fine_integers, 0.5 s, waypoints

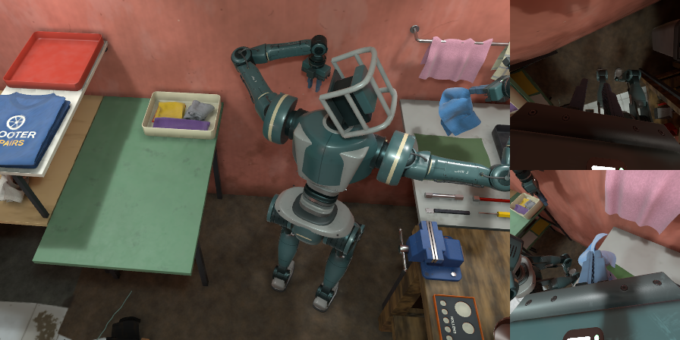R 398 -374 1226, 34 69 -64, 90 -44 0, 1. L 368 203 1043, 0 0 -100, -23 -97 0, 28. Base. Camera -985 -219 2274, 54 29 -79, 45 -89 -1
39826,-37356,122642,-21128,-13217,-9961,149,36813,20324,104293,31205,-3610,40,2777,0,0,0

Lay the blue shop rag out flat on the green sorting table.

39291,-37078,128459,-20066,-12335,-11465,0,36803,20341,104291,31204,-3610,41,2777,4,15,2
